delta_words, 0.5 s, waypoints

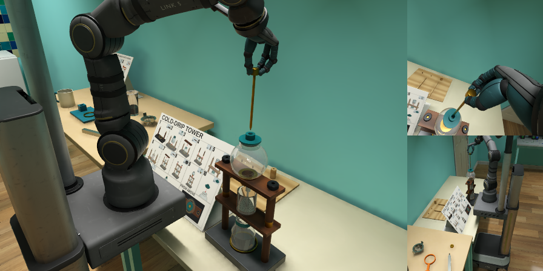R 113 153 649, -14 95 29, 89 -1 45, 11, tips 13 27 104, 17 51 106, 4 50 105. Base. Camera 708, -1 44 90, 100 1 0

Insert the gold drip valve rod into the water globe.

R down 14 close 11t502516495i499488496m501495498
